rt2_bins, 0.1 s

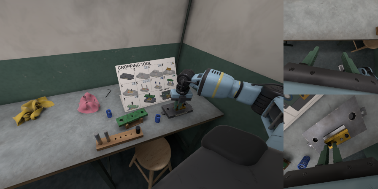R 461 -480 63, 0 0 -100, -53 -84 0, 12. L 461 330 146, 42 -20 -89, -44 -90 0, 68. Base. Head -32 39. Camera 177 -45 545, 66 -41 -63, -53 -85 0

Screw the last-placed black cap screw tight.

0 128 127 128 128 128 168 200 128 128 128 128 128 128 98 128 128 128 128 128
